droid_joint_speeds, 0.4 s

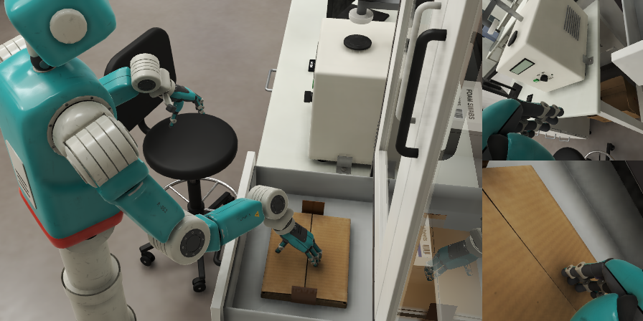R joints 18 12 -11 68 -11 -64 58, 361 -215 32, -8 8 -99, 70 -71 -11, 63, tips 10 -8 81, 14 70 82, 3 70 83, -8 70 80, -19 69 68. L joints 13 27 -22 124 13 -90 32, 325 130 185, 0 0 -100, -100 0 0, 63, tips 10 8 81, 14 -69 82, 3 -70 83, -8 -70 80, -19 -69 68. Torso joints 574. Camera -195 -814 1007, 43 61 -66, 81 -58 -1

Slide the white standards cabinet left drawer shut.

[-0.16, 0.05, 0.06, 0.83, 0.07, -0.66, -0.16, 0.00, 0.000, 0.000, 0.000, 0.000, 0.000, 0.000, 0.000, 0.000, 0.000, 0.000, 0.000, 0.000, 0.000, 0.000, 0.000, 0.00, 0.00, 0.00, 0.00, 0.00, 0.00, 0.00, 0.00, 0.000, 0.000, 0.000, 0.000, 0.000, 0.000, 0.000, 0.000, 0.000, 0.000, 0.000, 0.000, 0.000, 0.000, 0.000, 0.000]
